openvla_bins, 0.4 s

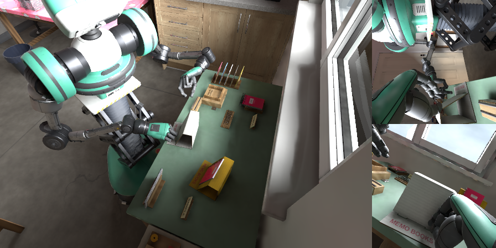R -58 52 985, 53 41 75, 84 -13 -52, 0, tips 21 44 80, 18 45 124, 6 44 75, -10 40 66, -22 39 60. L 11 -145 1016, 2 100 -1, 97 -2 24, 18, tips 15 -30 124, 24 -63 126, 6 -63 125, -10 -40 66, -21 -39 59. Base. Camera 843, -2 -62 -79

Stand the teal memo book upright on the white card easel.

117 147 66 199 113 133 0 128 128 128 128 129 128 128 128 128 128 128 128 128 128 128 111 80 129 111 114 93 47 128 128 128 128 128 128 128 128 128 128 128 128 128 128 128 128 128 128
